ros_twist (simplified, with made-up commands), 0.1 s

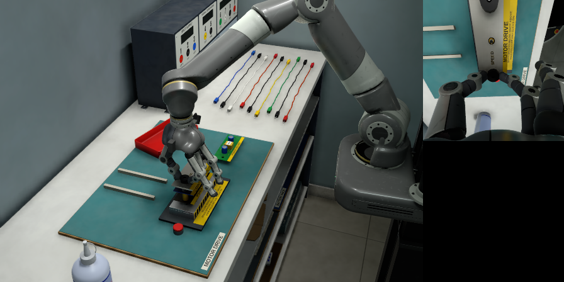R 580 185 153, 0 -1 -100, -98 19 0, 21, tips 0 -24 175, 30 95 176, 0 20 177, -30 105 172. Base. Camera 207 1214 992, 23 -80 -55, -96 -27 -1

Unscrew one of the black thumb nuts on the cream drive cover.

twist: {linear: {x: -0.013, y: 0.002, z: -0.029}, angular: {x: 0.00, y: 0.03, z: 0.09}}
gripper: {position: 0.006}
thumb: {thumb_x: 0.000, thumb_y: 0.000, thumb_z: 0.000}
index: {index_x: 0.000, index_y: 0.000, index_z: 0.000}
middle: {middle_x: 0.000, middle_y: 0.000, middle_z: 0.000}
ring: {ring_x: 0.000, ring_y: 0.000, ring_z: 0.000}
cmd_vel: {linear: {x: 0.000, y: 0.000}, angular: {z: 0.00}}
